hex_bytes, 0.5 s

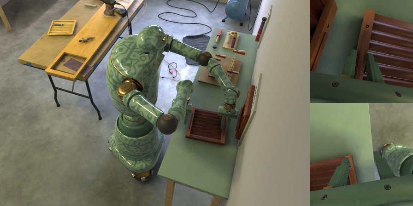R 143 1220 899, -8 93 -36, -97 1 24, 50. L 418 1319 926, -12 86 -50, -97 2 25, 21. Camera 1361, 0 76 65, 100 0 0

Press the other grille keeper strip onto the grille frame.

8018018018008008018BE7D27FA8447DD8087E9ACC
